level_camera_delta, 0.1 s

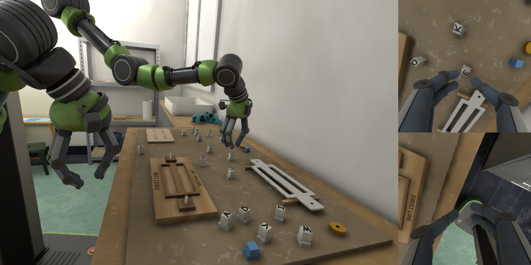R -192 185 332, 0 100 0, -72 0 -70, 21, tips 0 -19 145, 12 18 146, -12 18 146. L 130 201 633, -4 100 -2, 80 5 60, 21, tips 0 20 145, 12 -18 147, -12 -18 147. Base. Camera 1080, 2 27 96, 100 -7 0

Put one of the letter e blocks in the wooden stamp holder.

R500500500500500500501t500500500i500500500m500500500 L500504500500500500501t500500500i500500500m500500500 B500500500
